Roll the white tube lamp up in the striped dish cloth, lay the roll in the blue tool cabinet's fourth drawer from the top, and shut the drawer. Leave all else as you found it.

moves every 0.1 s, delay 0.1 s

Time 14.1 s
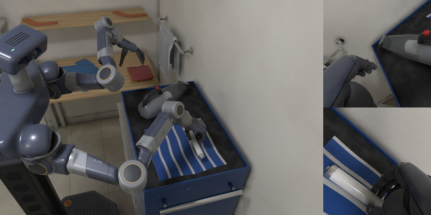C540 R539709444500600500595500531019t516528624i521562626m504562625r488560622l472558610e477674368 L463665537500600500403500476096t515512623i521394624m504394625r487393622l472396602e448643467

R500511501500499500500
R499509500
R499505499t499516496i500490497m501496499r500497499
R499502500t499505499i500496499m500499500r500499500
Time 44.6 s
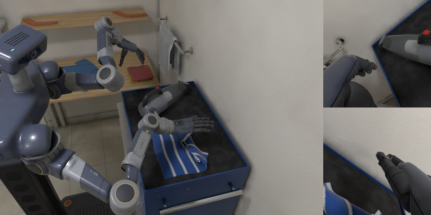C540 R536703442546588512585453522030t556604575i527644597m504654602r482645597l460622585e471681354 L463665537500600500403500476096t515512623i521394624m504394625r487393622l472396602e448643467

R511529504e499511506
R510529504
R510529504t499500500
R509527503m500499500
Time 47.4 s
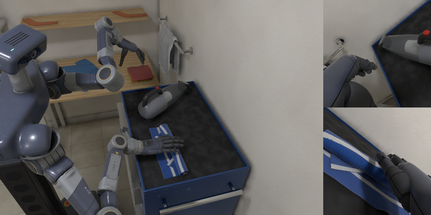C540 R506722433546588512585453523029t556604575i526643597m504653602r482645597l460623586e457700343 L463665537500600500403500476096t515512623i521394624m504394625r487393622l472396602e448643467

R538502512500498500500e512492511
R529509509l500501499e507498509
R516515505501499499500l500502498e500505504
R504516502e497508502
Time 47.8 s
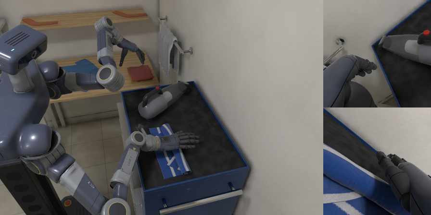C540 R521722438545589513585454525029t556604575i526643597m504653602r482645597l460622587e462696347 L463665537500600500403500476096t515512623i521394624m504394625r487393622l472396602e448643467

R498512499l500502498
R490507497l500501498
R481507494
R473507491
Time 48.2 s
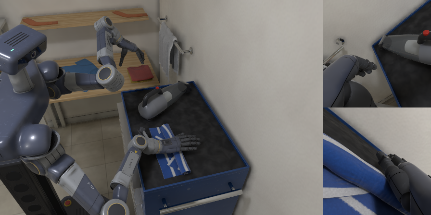C540 R522727439545588514584453525029t556604574i526643597m504653602r482645597l460623585e461699347 L462665537500600500403500476096t515512623i521394624m504394625r487393622l472396602e448643467

R469507490l500501499e487508489
R466507489e487506489
R465507488t500499501
R465507488l499501498
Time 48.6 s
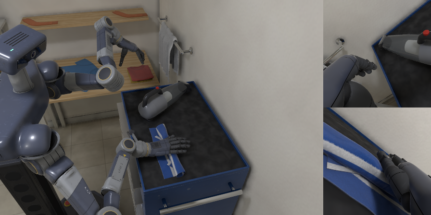C540 R509727435546588515584452525028t555605572i526643597m504653602r482645597l460623586e455702342 L463665537500600500403500476096t515512623i521394624m504394625r487393622l472396602e448643467

R465507489t500498503e486507491
R465506489t501498504e488504492
R465506489t501497505l500501499e488503492
R465506489l500501499e489503493
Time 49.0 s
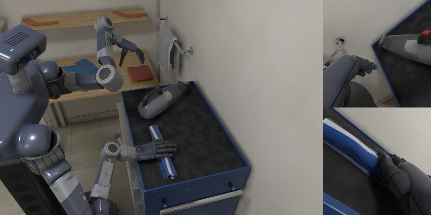C540 R495728430547587515584451525028t555605572i526643597m504653602r482645597l460623585e448705337 L463665537500600500403500476096t515512623i521394624m504394625r487393622l472396602e448643467

R465504489l500500499e490502493
R469503490t500501499i501499501l500498501
R475502493t500501498i501498503l500497502
R485498495r500499502l499498501
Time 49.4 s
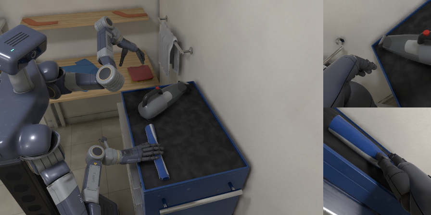C540 R481728426547587514583451525031t555603576i526645594m504653602r482646596l460625583e443706334 L463665537500600500403500476096t515512623i521394624m504394625r487393622l472396602e448643467

R495491498i500497504l499499499
R503481501499500503500i500497504r500498502l499500498
R507471503499500503500i500499502r500499501l500501498
R508464503498501505500i500500499e526493517
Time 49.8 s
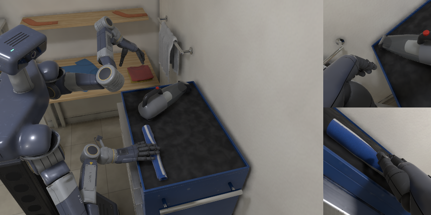C540 R478724425545588514585453526029t555604575i527643598m504653602r483645598l460621587e444707334 L463665537500600500403500476096t515512623i521394624m504394625r487393622l472396602e448643467

R508458502497501508500i500501499r500501499e544470519
R505460503498500507500e541463517
R502470503499500505500e526475514
R500482501499500504500
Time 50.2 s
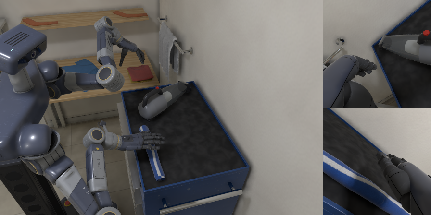C540 R481708426536593511589462527030t555604575i527644597m504653602r482645598l460621588e458697342 L463665537500600500403500476096t515512623i521394624m504394625r487393622l472396602e448643467

R499492500
hold
hold
hold
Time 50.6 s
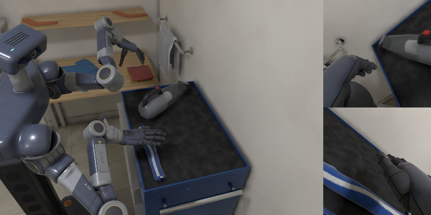C540 R482703426533594510590466527030t555604575i527644597m504653602r482645597l460621588e462694345 L463665537500600500403500476096t515512623i521394624m504394625r487393622l472396602e448643467

hold
hold
R499500501
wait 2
R499500500
hold
Ri500501498
Rt510493504i499497504m500498503r500499500
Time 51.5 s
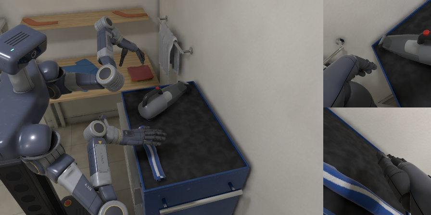C540 R482703426533594510590466527030t555604575i527644597m504653602r482645597l460621588e462694345 L463665537500600500403500476096t515512623i521394624m504394625r487393622l472396602e448643467

Rt523469519i497489511m500488511r501494506l500501498
Rt515439537i495473521m500475518r502487512l503498503
Rt481416545i496472520m499463519r504474519l507493507
Rt441415531m499468512r504472517l510487512
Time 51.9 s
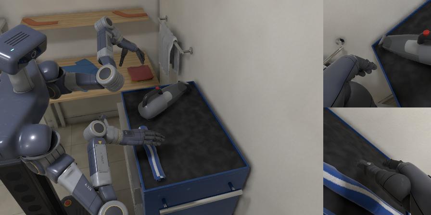C540 R482703426533594510590466527053t576562602i523625614m504634617r484635607l462619590e462694345 L463665537500600500403500476096t515512623i521394624m504394625r487393622l472396602e448643467

Rt445442512m500480505r502484509l507490509
Rt470472499i499492503m500491501r501487505l504493505
Rt489489497
Rt495495499l501497502
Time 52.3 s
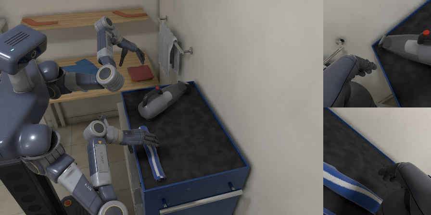C540 R482703426533594510590466527096t520492624i522610623m504608625r487612620l471607600e462694345 L463665537500600500403500476096t515512623i521394624m504394625r487393622l472396602e448643467

Le504510505
Le507519510
Rl500502499 Le506517511
hold
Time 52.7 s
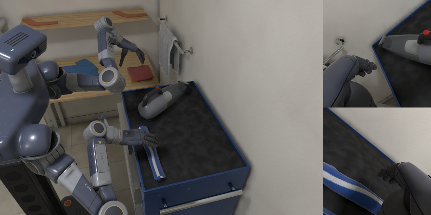C540 R482703426533594510590466527096t515487623i521606624m504606625r487607622l472602603e462694345 L463665537500600500403500476096t515512623i521394624m504394625r487393622l472396602e450647469

hold
hold
B498501500
B492504500
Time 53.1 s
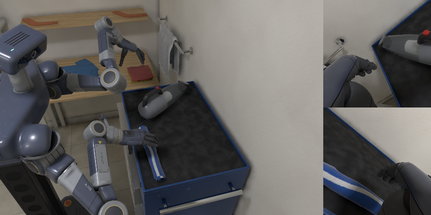C540 R482703426533594510590466527096t515487623i521606624m504606625r487607622l472604602e462694345 L463665537500600500403500476096t515512623i521394624m504394625r487393622l472396602e450649470

B482509500
B471513500
B462517501
B455521501
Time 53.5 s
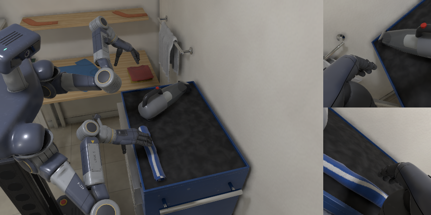C540 R472704428532594510590466527096t515488623i521606624m504606625r487607622l472604602e454694346 L453666539499600500403499476096t515512623i521394624m504394625r487393622l472396602e442649472

B449524501
B445526501
B443527501
B442527501
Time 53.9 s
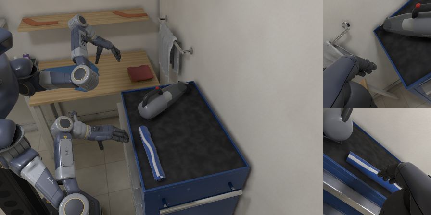C540 R446703433533594510590466527096t515488623i521606624m504606625r487607622l472604602e430694351 L427665544500600500403500476096t515512623i521394624m504394625r487393622l472396602e418649477

B443526501
B446525500
B451523500
B457520501
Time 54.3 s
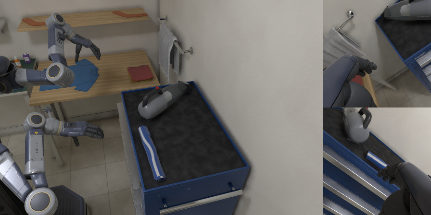C540 R419703438533594510590466527096t515487623i521606624m504606625r487607622l472604602e403694356 L399665549500600500403500475096t515512623i521394624m504394625r487393622l472396602e390649482

B464516501
B473513500
B483508500
hold
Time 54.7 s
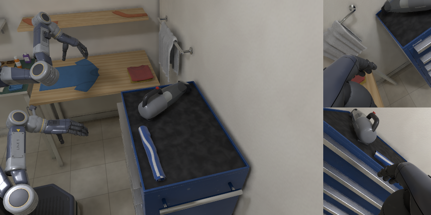C540 R403703442533594510590466527096t515487623i521606624m504606625r487607622l472604602e385694359 L383665553500600500403500475096t515512623i521394624m504394625r487393622l472396602e373649485

hold
hold
hold
hold
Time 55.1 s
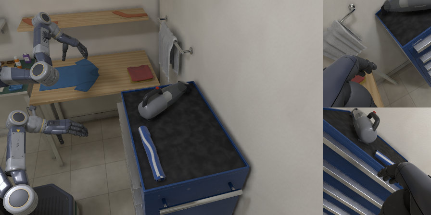C540 R404704441532594510590466527096t515487623i521606624m504606625r487607622l472604602e383694360 L384666552499600500403499475096t515512623i521394624m504394625r487393622l472396602e371649485

hold
hold
hold
hold
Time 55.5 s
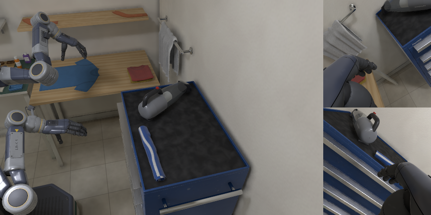C540 R402703441533594510590466528096t515487623i521606624m504606625r487607622l472604602e383694360 L382665552500600500403500475096t515512623i521394624m504394625r487393622l472396602e371649485

R506499499500500501500t500505501i500496501m500497500r500499500l500499501
R515499498499500502500t500515502i500485502m500489501r500490500l500493504 L498499500
R528498496499500503500t500516501i500484501m500487500r500489500l500492504
R539498495499500505500t500513500i500487500m500488500r500489500l501492504e495495490
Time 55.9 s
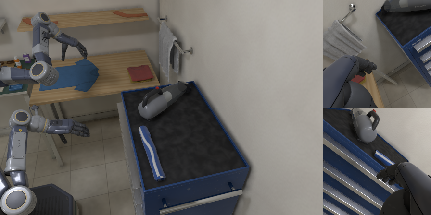C540 R408703441530595509591468528085t515497625i521596626m504599625r487600622l472600605e382694358 L383665552500600500403500475096t515512623i521394624m504394625r487393622l472396602e371649485

R547498494498501506500t500510500i500491500m500488500r500489500l501491503e500491493
R550498494498501506500m500495500r500489500l500492503e504490498 L499500500
R550498495499500506500m500495500r500496500l500492502e506490502
R550498494498500506500t500502500m500499500r500496500e509489506
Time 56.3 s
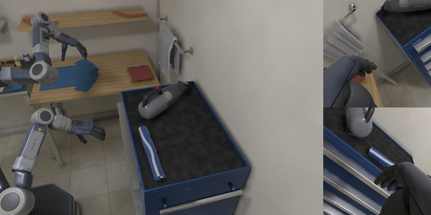C540 R429703438521598506594478528061t515510625i521584626m504587625r487586622l472589609e382691356 L383665552500600500403500475096t515512623i521394624m504394625r487393622l472396602e371649485

R550497494498501506500t500506500i500498500m500499500l500498500e512487510
R550498494498501505500t500501500i500499500e513486513
R550498495498500505500t500505500i500496500m500497500e514486516
R551498495498500506500t500497500i500501500e516483520
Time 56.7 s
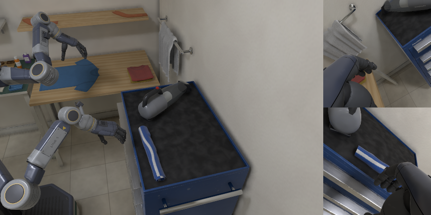C540 R451702435511599503595488528056t515513625i521583626m504586625r487584622l472586609e387685359 L383665552500600500403500475096t515512623i521394624m504394625r487393622l472396602e371649485

R550499495498501506500i500501500m500498500
R548499495498501505500
R544501495499500503500
R540503495499500502500
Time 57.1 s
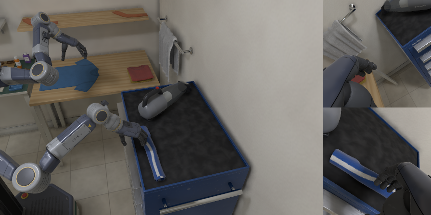C540 R473702432501600501596498527057t515511625i521583626m504584625r487584622l472586609e394677369 L383665552500600500403500475096t515512623i521394624m504394625r487393622l472396602e371649485

R534505496
R528507498
R520506498
R512503499
